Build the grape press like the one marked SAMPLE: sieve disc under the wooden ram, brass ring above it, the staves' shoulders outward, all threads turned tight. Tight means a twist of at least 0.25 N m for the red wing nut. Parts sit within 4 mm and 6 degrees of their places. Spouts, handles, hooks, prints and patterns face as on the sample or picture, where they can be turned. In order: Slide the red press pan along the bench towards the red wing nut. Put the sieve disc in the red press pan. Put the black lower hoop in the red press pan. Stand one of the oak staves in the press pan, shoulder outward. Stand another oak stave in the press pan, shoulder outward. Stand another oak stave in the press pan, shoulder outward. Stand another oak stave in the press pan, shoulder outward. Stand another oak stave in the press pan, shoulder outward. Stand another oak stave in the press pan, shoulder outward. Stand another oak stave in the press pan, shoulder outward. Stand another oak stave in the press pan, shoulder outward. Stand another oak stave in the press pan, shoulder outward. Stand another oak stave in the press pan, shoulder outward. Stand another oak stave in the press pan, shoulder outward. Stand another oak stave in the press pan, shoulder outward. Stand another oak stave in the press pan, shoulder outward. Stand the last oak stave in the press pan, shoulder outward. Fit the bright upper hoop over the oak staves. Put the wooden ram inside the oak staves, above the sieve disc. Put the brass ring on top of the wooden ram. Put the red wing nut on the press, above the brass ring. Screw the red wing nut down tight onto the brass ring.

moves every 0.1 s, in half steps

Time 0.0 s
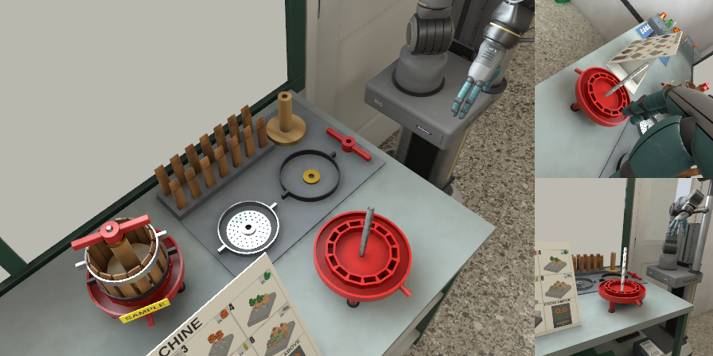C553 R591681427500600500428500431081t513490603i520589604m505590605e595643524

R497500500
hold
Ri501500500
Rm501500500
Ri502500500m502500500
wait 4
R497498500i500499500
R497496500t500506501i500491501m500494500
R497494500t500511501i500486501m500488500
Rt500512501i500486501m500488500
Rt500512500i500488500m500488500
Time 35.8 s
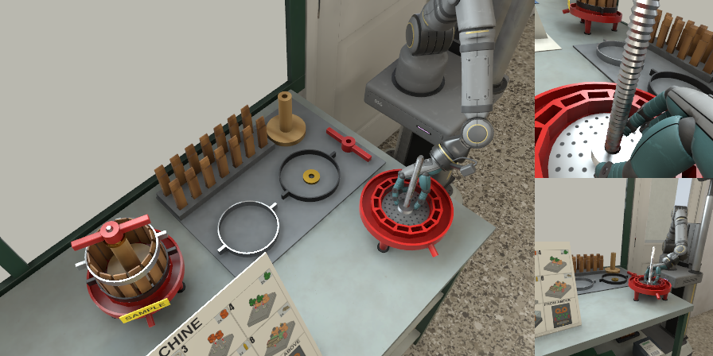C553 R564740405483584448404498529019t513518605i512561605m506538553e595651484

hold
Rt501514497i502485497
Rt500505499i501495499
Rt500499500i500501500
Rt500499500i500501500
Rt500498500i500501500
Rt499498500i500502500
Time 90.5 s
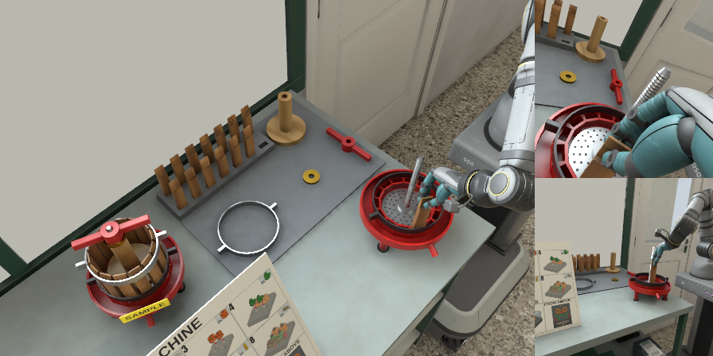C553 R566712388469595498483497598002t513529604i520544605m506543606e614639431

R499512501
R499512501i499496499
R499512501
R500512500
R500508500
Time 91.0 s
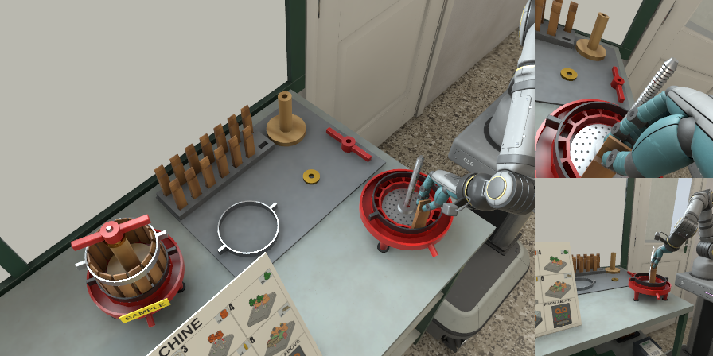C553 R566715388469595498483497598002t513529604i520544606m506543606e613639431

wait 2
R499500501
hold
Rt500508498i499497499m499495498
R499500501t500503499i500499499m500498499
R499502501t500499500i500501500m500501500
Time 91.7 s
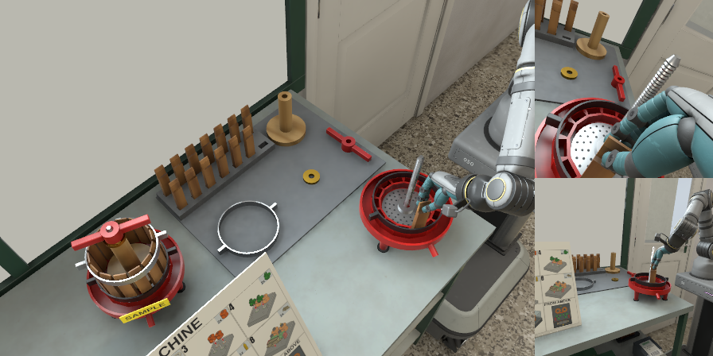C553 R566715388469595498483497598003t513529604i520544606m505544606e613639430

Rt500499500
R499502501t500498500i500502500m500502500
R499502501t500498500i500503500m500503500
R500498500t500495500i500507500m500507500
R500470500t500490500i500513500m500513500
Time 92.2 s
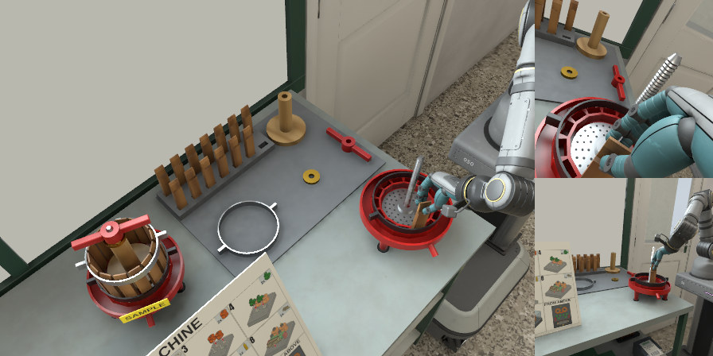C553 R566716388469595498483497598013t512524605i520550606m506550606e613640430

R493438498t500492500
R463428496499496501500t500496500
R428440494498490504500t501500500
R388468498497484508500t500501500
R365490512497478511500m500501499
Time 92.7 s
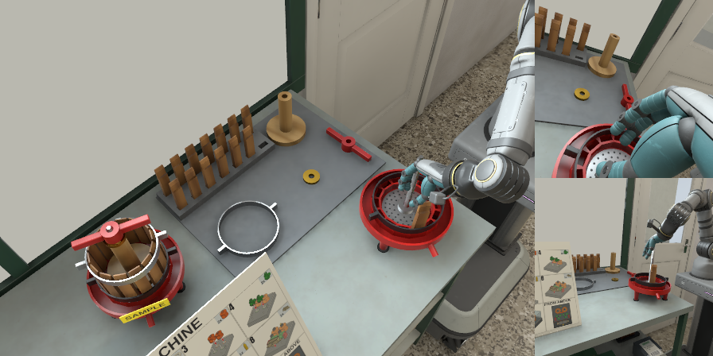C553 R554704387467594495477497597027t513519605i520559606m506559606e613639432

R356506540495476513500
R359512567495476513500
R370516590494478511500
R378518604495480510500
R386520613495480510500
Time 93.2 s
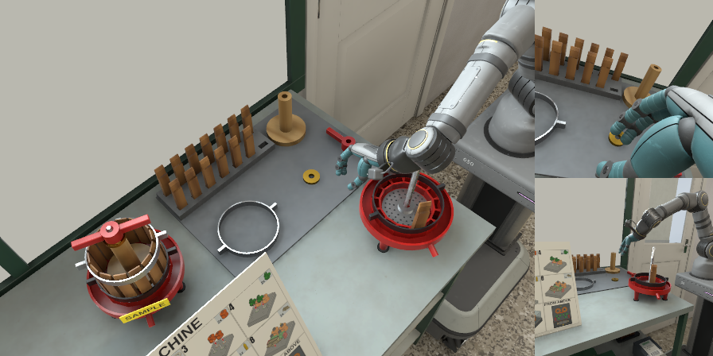C553 R525707402462591486462498592027t513519605i520559606m506560605e608640437

R388522617495480510500
R390522620494480511500
R390522620493480510500
R392520619493480510500
R392522619493480510500
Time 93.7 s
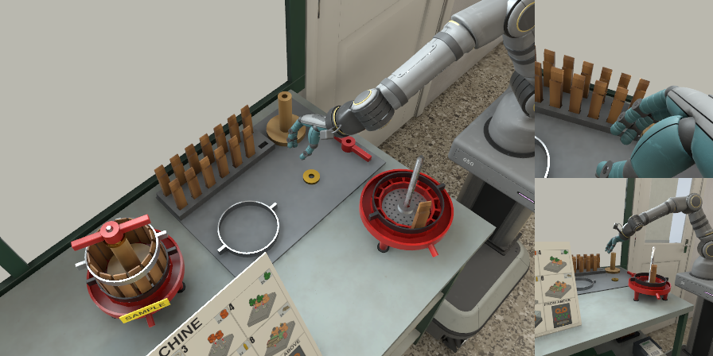C553 R501711427458588476449499586027t513519605i520559606m506560605e603641446

R392522619493480510500
R392522619493478510500
R392524619494480508500
R396530614494480508500
R417542592493482507500
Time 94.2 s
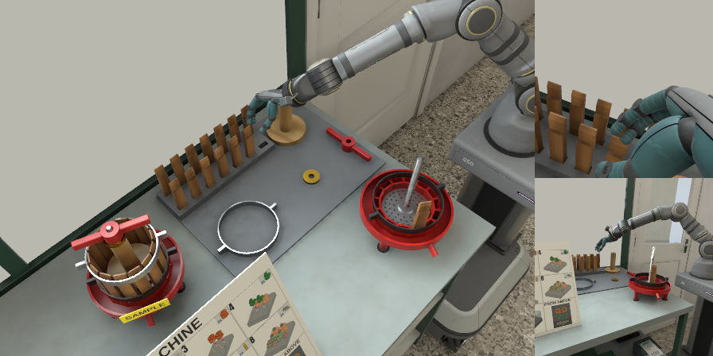C553 R478716451458584466436500577027t513519605i520559606m506560605e591652458

R442550566491484508500
R469538534
R485520514497494506500
R496504501
hold
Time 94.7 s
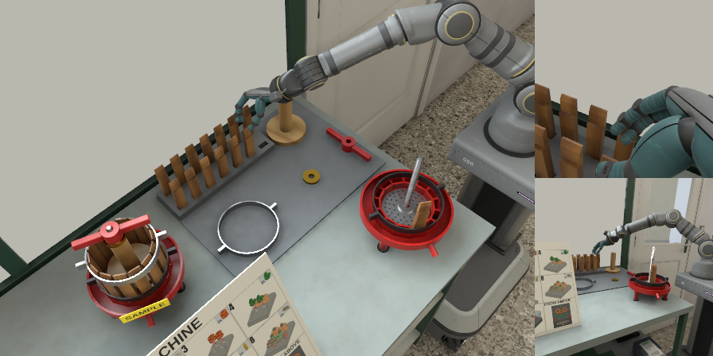C553 R472722458458582460432500573027t513519605i520559606m506560605e585661466

R501500499500500500500
R501502499t500503500i500496500m500498500
R501514499t500506500i500494500m500496500
R500528497i500494500m500496500
R502540496t500505500i500494500m500496500
R502540496501502499500t500505500i500494500m500496500
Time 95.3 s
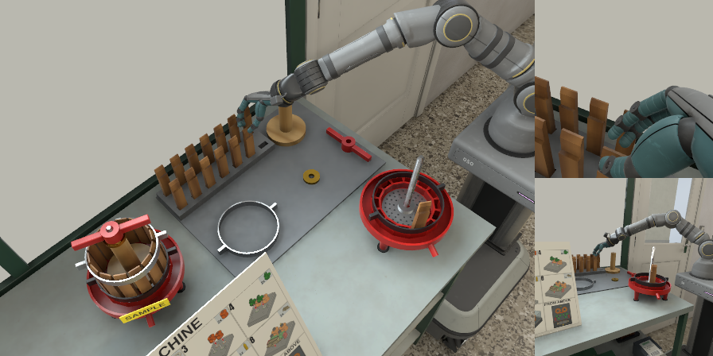C553 R472726457458582460432500573016t513525605i520553606m506555605e584662465

R503528497t500505500i500494500m500496501
Rt500505500i499493500m500496501
Rt500505500i499493500m500495500
Rt500505500m500494499
Rt500500499i500498499m500494500
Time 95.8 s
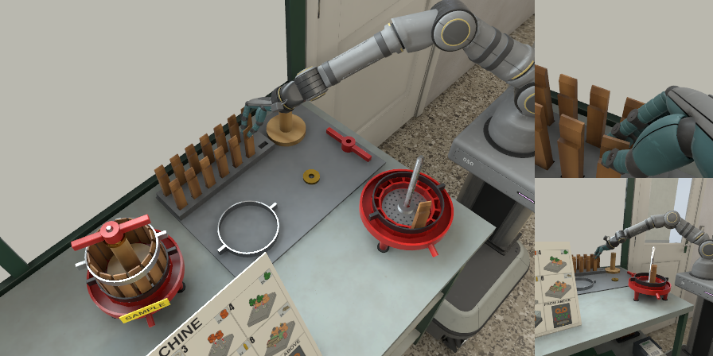C553 R472730457458582461432500574004t513530605i520545606m506548605e584662464

Rt500500499m500495500
Rt500506498i499495498m500499499
Rt501512497i499494498m499499498
Rt502516496i498493498m499497498
Ri498492498m499496498
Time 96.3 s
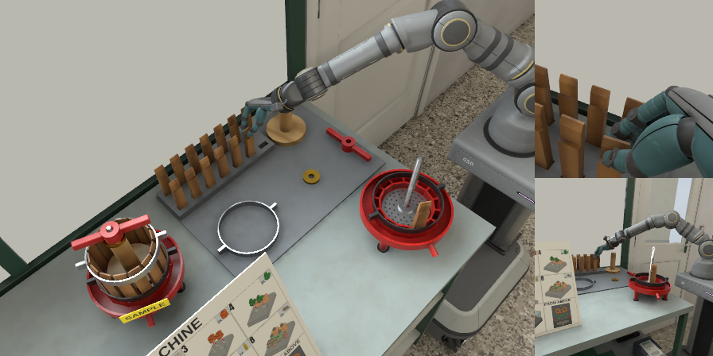C553 R472730457458582461432500574002t513531605i521545606m505547605e584662463

Rt501513496m500495497
Ri497490497
R501500499
hold
hold
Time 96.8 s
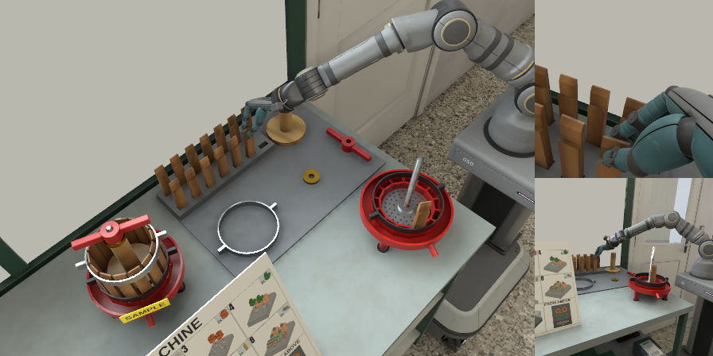C553 R473730457458582461432500574001t512531605i520544606m506546605e584662463

hold
R499480501
R499458501499500501500
R499428501
R506414497500502500500
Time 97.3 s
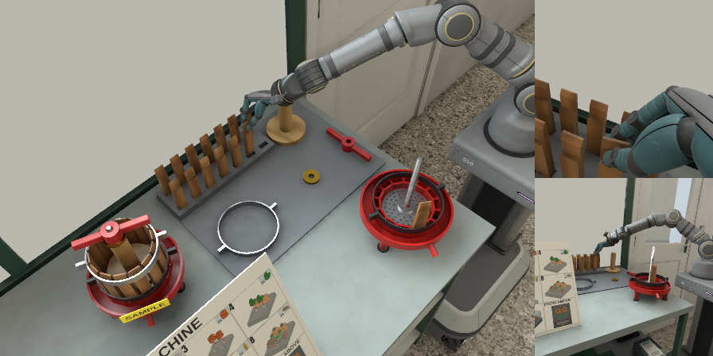C553 R472722457457582461432500574001t512531605i520544606m506547605e585661465

R530416474500510500500
R562428447499522499500
R596444418500532500500t503513495i498492497
R616456404500540500500
R627464396500544500500
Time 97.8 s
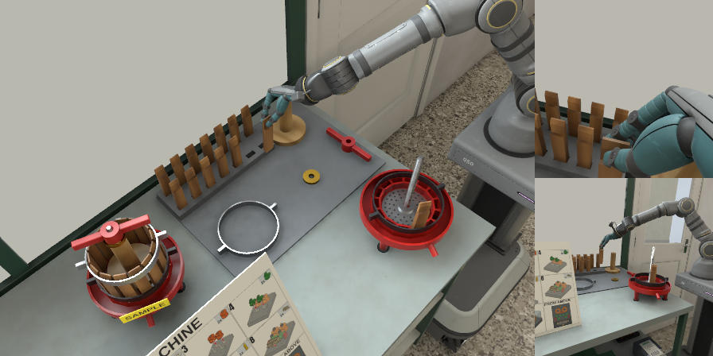C553 R489709444451581469448500585001t512531605i520544606m506547605e597646455

R629468395501548499500
R630468393501548499500
R629470392500548497500
R630470391499546499500
R629470392500546497500
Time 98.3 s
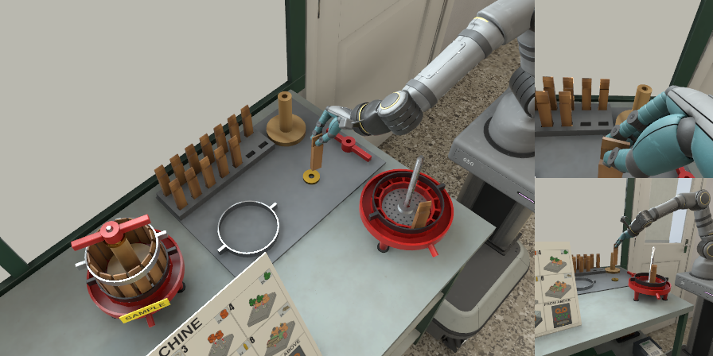C553 R517702422443581488480501598001t512531605i520543606m506547605e611637444

R629470392501546499500
R628470390501546499500
R628470390500546497500
R626472392500546497500
R620484397500544497500t504513496
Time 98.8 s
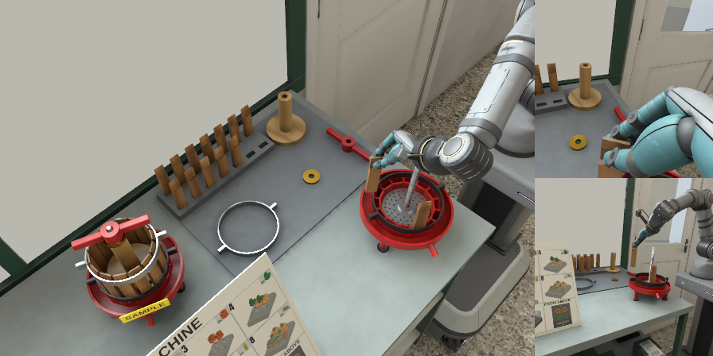C553 R544695400443582507513501599001t512531605i520543606m506547605e613638434

R607502410500540500500
R578532434500528500500
R548554463
R520548486
hold
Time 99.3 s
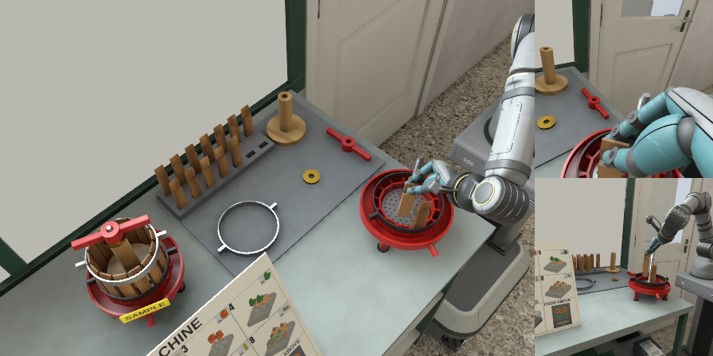C553 R558702390444582516528500596002t513531605i520544606m506547605e609643425

hold
hold
R499500501
hold
hold
R497500503
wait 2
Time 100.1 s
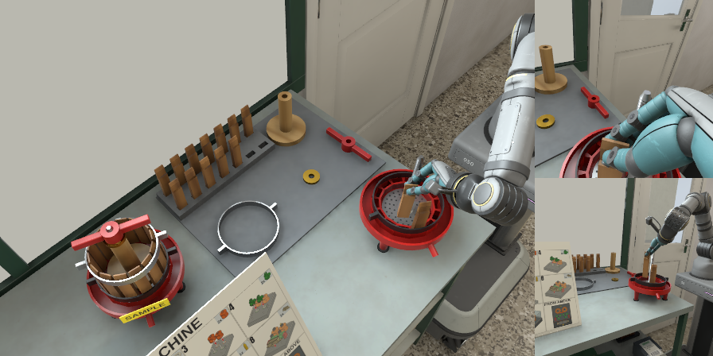C553 R558702390445582516528500596002t513531605i520544606m506547605e609644425

hold
hold
R501500499497510500500
R504502499494518503500
R507504496493526504500
R509506497493526504500
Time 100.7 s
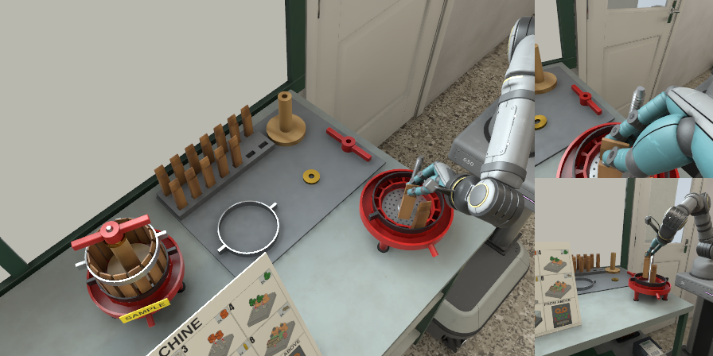C553 R559703390445581519538504592002t513531605i520544606m506547605e608645424

R506512497494518503500
R504520499
R503524497
R503526497t503514495m499496499
R500524494
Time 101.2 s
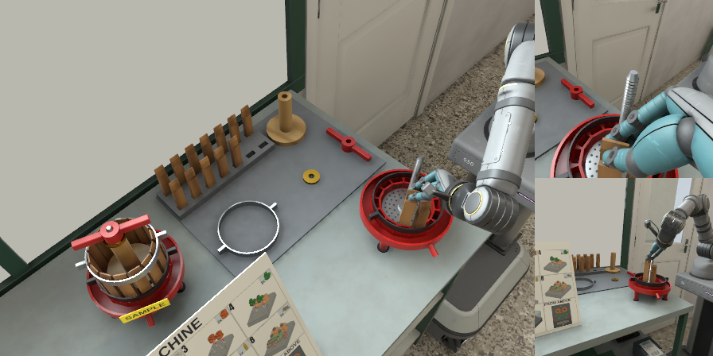C553 R560707389446581521544506590002t513531605i520544606m505547605e607646423

R499522493
hold
hold
hold
hold
R499502501501502499500
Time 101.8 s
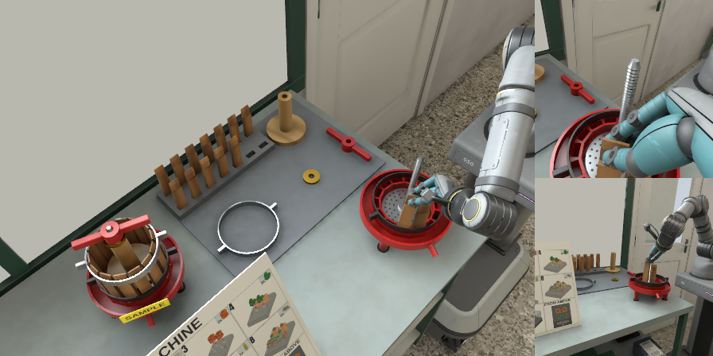C553 R560710388446581521543506590002t513531605i520544606m505547605e606647421

R499504501502502496500
R499506501
R499510501
R499512501500500497500
R499514501
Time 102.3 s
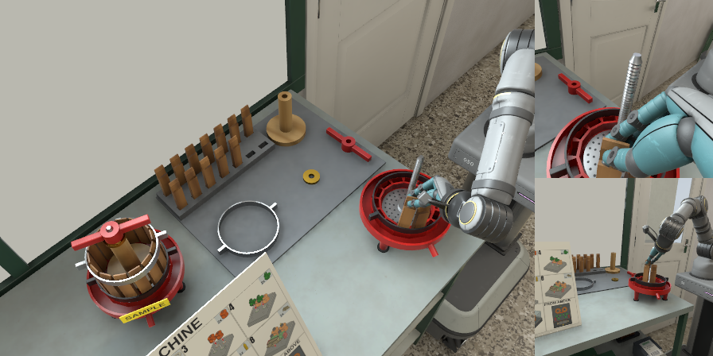C553 R560712388448582522544504590002t513531605i520544606m505547605e605648421

R499512501
R499512501
R499512501
R500514500
R500512500
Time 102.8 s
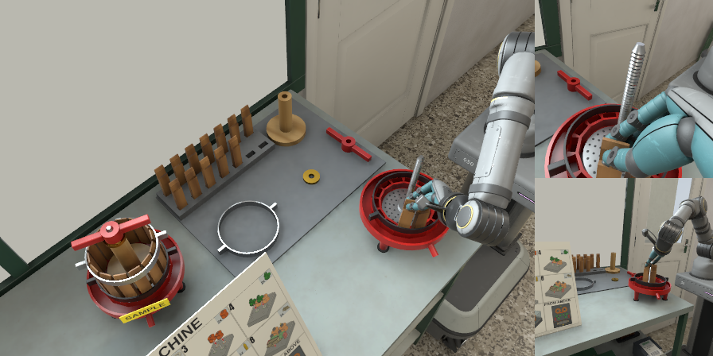C553 R560714388448583522544504589002t513531605i520544606m505547605e604649420

hold
Rt502513496
hold
hold
Rt501507498i499496499m500498499
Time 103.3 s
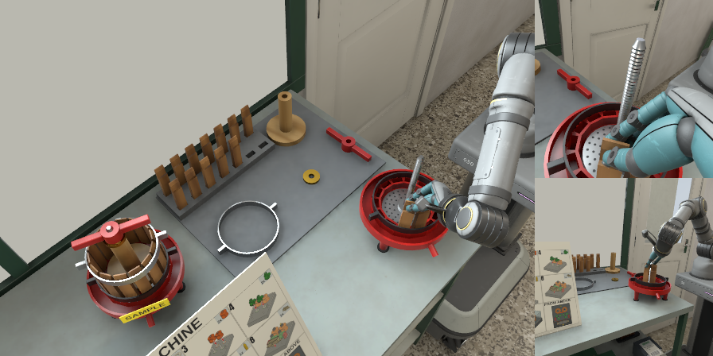C553 R560715388448583522544504590002t512531605i520544606m505547605e604650420

R499500501t501500500i500501500m500499500
R499502501t500499500m500501500
Rt500499500i500501500m500502500
R499502501t500498500i500502500m500503500
R499496501t500498500i500503500m500503500
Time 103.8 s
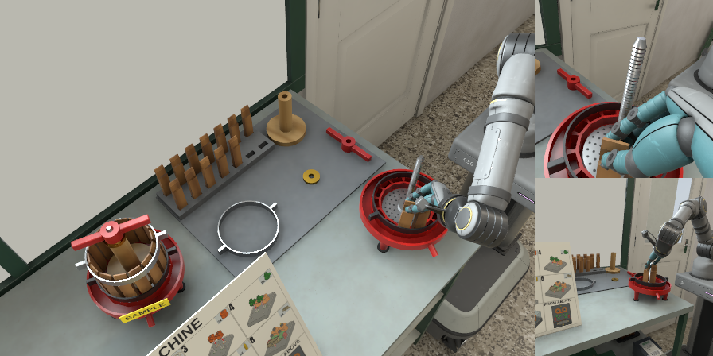C553 R560716388448583522544504590007t512529605i520546606m505550606e604650420

R499466501t500493499i499511499m500508500
R494432505500498500500t500490499i500516500m500511500
R473412520500490503500t500492499i500511499m500508499
R442416541501478504500t500496500i500505500m500503500
R409440564504462507500
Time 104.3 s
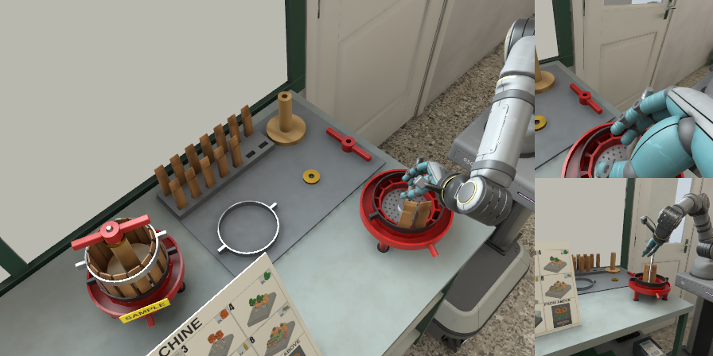C553 R554702392445582518537505593028t512519604i520560606m505559605e607645424

R385466579505450509500i500499500
R370492590505446511500
R363510594504450510500e503482558
R360524596503456509500
R359532598503458509500
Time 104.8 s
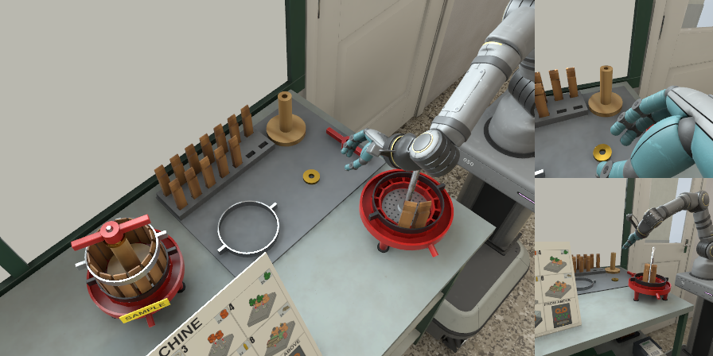C553 R525701410437578499502503600027t512519605i520559606m505559605e608640436

R360534596501456510500
R360536596500454511500
R360538596498452510500
R359538595498452510500
R359538595498450510500
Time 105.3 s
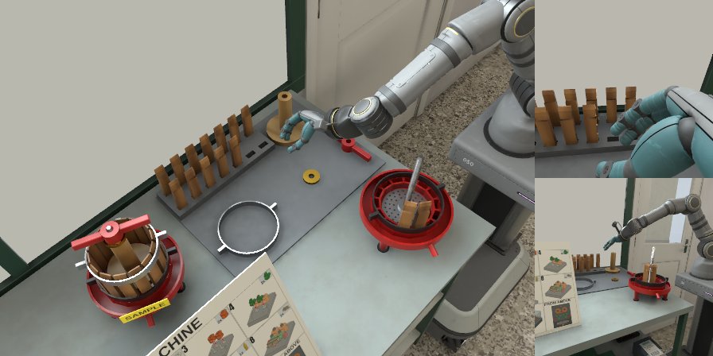C553 R495709430436573478469502595027t512519605i520559606m505559605e601643444

R359538595497450511500
R359542595497452511500
R366546591495454510500
R389554575495456510500
R421558556494460508500
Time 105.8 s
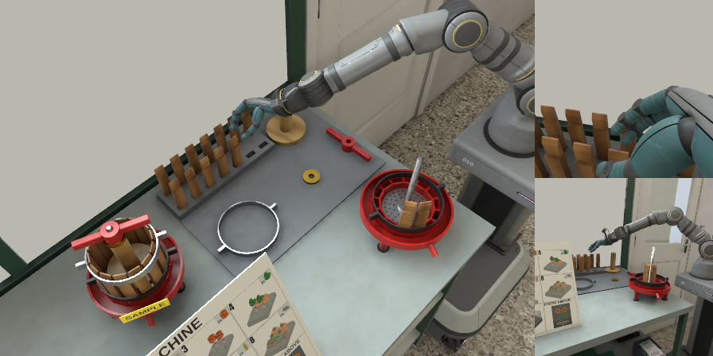C553 R467718447443569455438501579027t512519605i520559606m505559605e586658457

R455544531496474507500
hold
hold
hold
hold
hold
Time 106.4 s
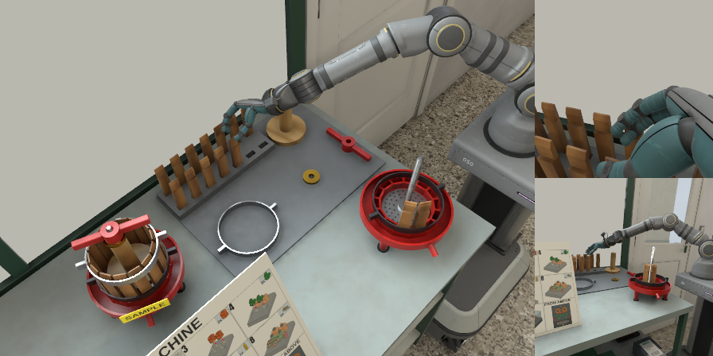C553 R464722450446567449432500573027t512519605i520559606m505559605e582666463

hold
R502500496
hold
hold
R500500500
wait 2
R500514500500498500500t500506500i500494500m500495500
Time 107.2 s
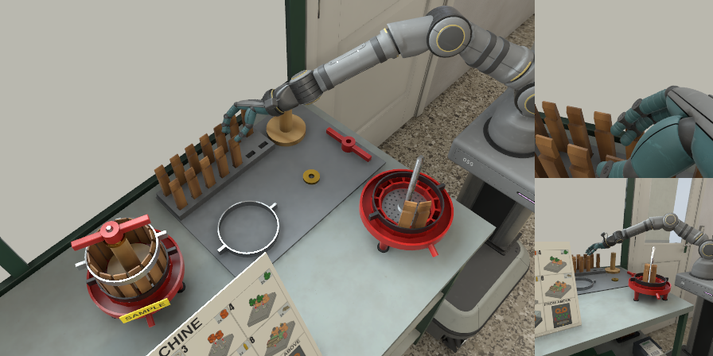C553 R464723449446567449432501573027t512520605i520559606m505559605e582666463

R500528500
R501540501501498501500t500506500i500494500m500494500
R503538500t500505500i500494500m500494500
R501526499t500505500i500494500m500494500
R501512499t500505500i500494500m500494500
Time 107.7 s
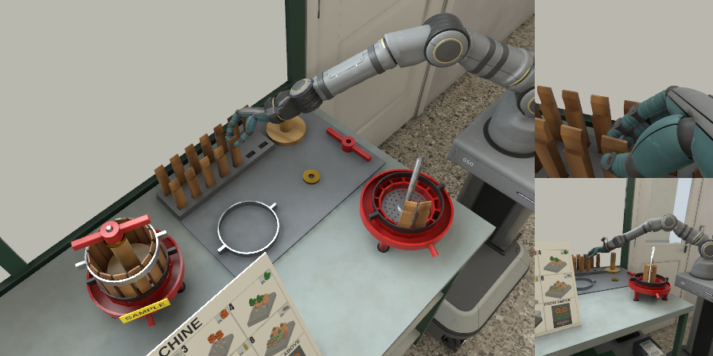C553 R464730449446567449431500572008t512528605i520549606m505549606e580667458

R500504500500500500500t500506500i500493500m500494500
Rt500506500i500494500m500494500
Rt500503499i499497499m500499499
Rt501507497i498497498m500498498
Rt501511495i498496497m500496496
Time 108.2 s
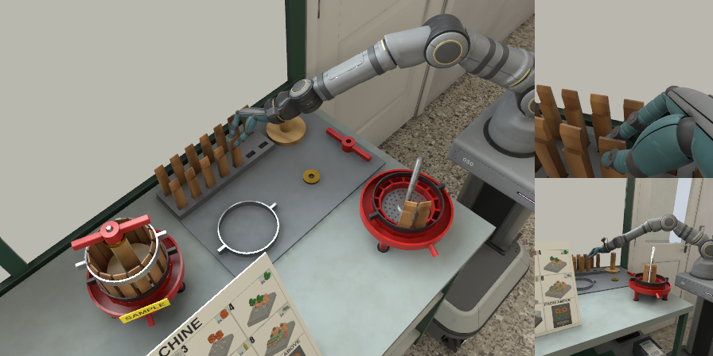C553 R464730450446567449431500573002t512530605i520544606m505546605e580667457

Rt502513495m500495497
Rt502514496i499494497m500494498
R500496500t501512496
R499480499
R499460499500502500500
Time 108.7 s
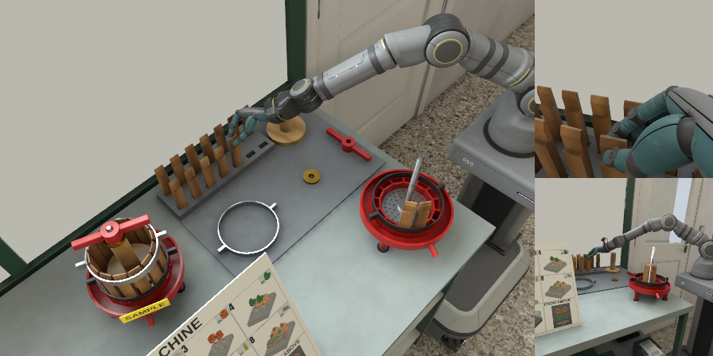C553 R464729449446567449431500573001t513531605i520545606m506546606e580667458

R499438499
R500426500
R501412499
R501398499
R500382500
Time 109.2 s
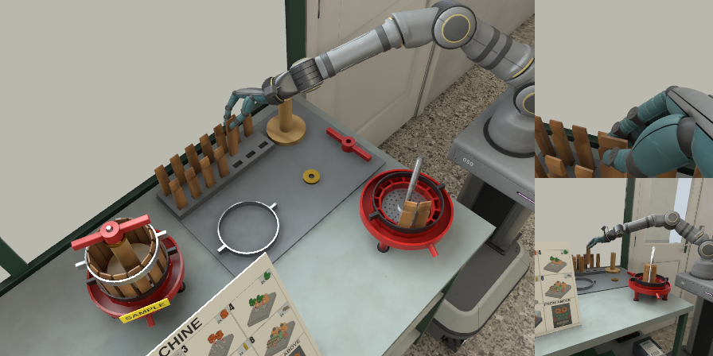C553 R464711449445567450432500573001t513531605i520545606m506546606e584663465

R500374500
R500384500
R501408499
R500446500
hold
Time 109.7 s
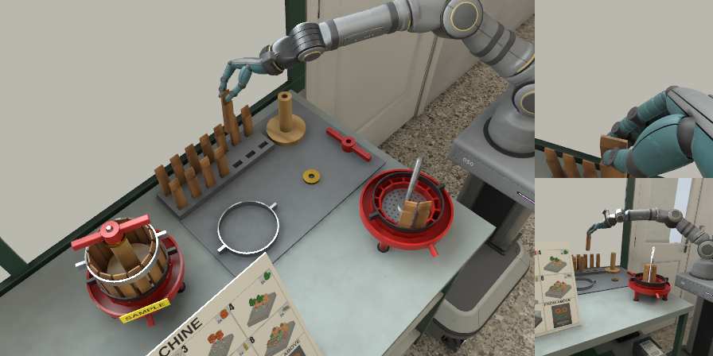C553 R464691450446567449432500573001t513531605i520545606m506546606e586660468

R499494499
hold
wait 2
B500507500
B500520500
R503498497 B500536500
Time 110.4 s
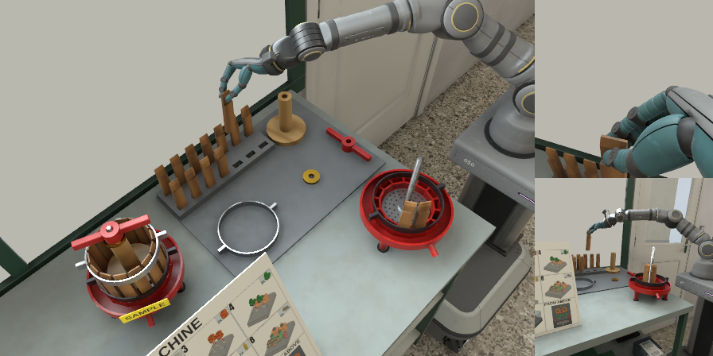C553 R465691448446567449432500573001t513531605i520545606m506546606e588661466

R507494493500500500500 B500549500
B500558500
R501498499 B501564499
B501566499
B501565499
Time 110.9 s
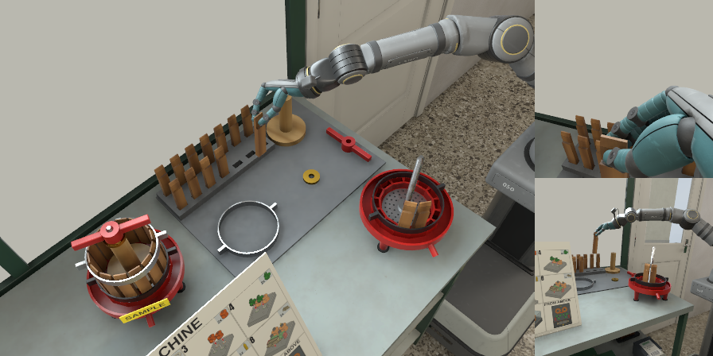C553 R485690427446567449432500573001t513531605i520545606m506546606e607661445

B500559500
B500549500
B500536500
Rt502512496i499494498m499493496 B500521500
hold
